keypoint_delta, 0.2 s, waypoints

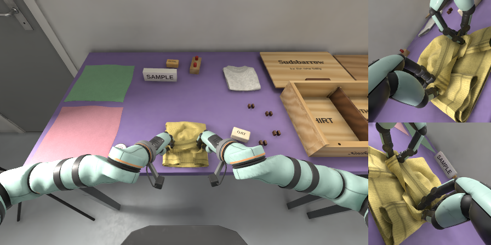R 63 496 266, -13 97 23, -47 -26 84, 0, tips 12 38 102, 23 44 104, 2 45 104. L -52 496 259, 13 97 22, -46 26 -85, 0, tips 13 -38 102, 19 -47 105, 4 -45 104. Base. Head 0 45. Camera 517, 0 81 59, 100 0 0

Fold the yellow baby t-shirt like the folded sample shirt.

R500500511500501500500501500t504519490i493487494m502492496 L499500511t502482491i497515493m500507496 B500500500 E500500
